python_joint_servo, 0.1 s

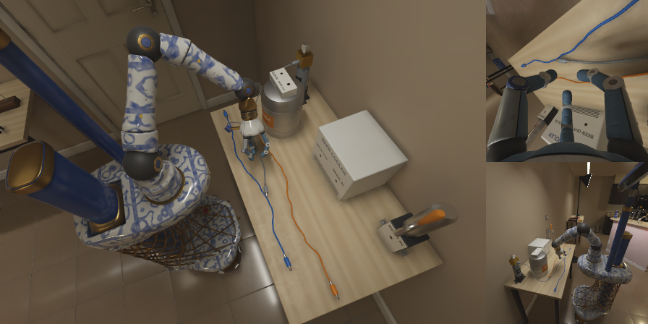R joints -62 46 -56 116 9 49 -29, 424 -3 956, -11 -53 -84, 82 44 -37, 37, tips 0 -27 147, 23 13 147, -23 13 147. Torso joints 586. Base. Camera 297 -464 1760, 7 49 -87, 93 -34 -11
arm.servo_j([-1.088, 0.802, -0.984, 2.025, 0.166, 0.855, -0.500])
arm.gripper.move(0.037)
arm.move_thumb(0.000, -0.027, 0.147)
arm.move_index(0.023, 0.013, 0.147)
arm.move_middle(-0.023, 0.013, 0.147)
torso.move(0.586)
base.move(0.000, 0.000, 0.000)

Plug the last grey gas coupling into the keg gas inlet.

arm.servo_j([-0.996, 0.879, -0.883, 1.990, 0.033, 0.837, -0.713])
arm.move_index(0.024, 0.013, 0.146)
arm.move_middle(-0.023, 0.013, 0.146)
